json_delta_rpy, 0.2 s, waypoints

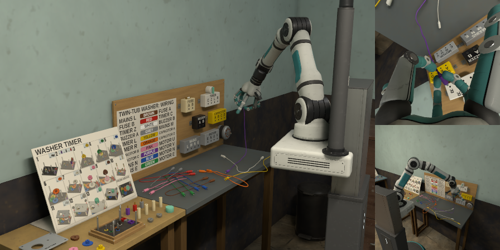R 504 -457 272, 47 -8 -88, 87 -15 47, 19, tips 0 -17 133, 113 -36 129, 11 14 133, -11 14 133, -113 -37 129. Base. Camera -268 1811 721, 42 -88 -22, -90 -43 0

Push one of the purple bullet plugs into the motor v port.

{"arm": {"position": {"x": 0.4, "y": 0.2, "z": -20.5}, "grip": 0.11, "thumb": {"thumb_x": 0.0, "thumb_y": -0.3, "thumb_z": -0.1}, "index": {"index_x": -0.5, "index_y": 0.2, "index_z": 0.5}, "middle": {"middle_x": -25.0, "middle_y": -3.0, "middle_z": -15.0}, "ring": {"ring_x": 23.9, "ring_y": -3.0, "ring_z": -14.0}, "little": {"little_x": 0.2, "little_y": 0.0, "little_z": -0.1}}}
